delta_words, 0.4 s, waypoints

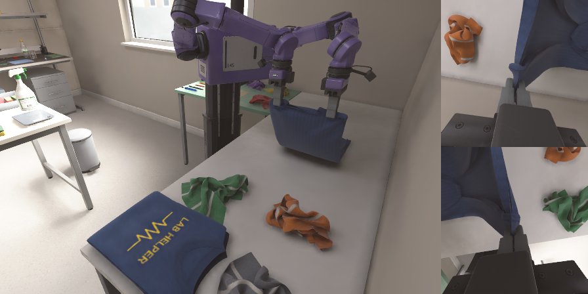R 220 322 893, 2 100 -4, -58 -2 -81, 7. L 381 323 783, 3 100 -5, 58 2 81, 8. Base. Camera 1416, 0 50 86, 100 0 0

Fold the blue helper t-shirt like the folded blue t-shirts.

R left 24 up 13 near 32 tipnear 5 tipleft 4 open 1 L left 23 up 14 near 33 tipnear 5 tipleft 4 close 1
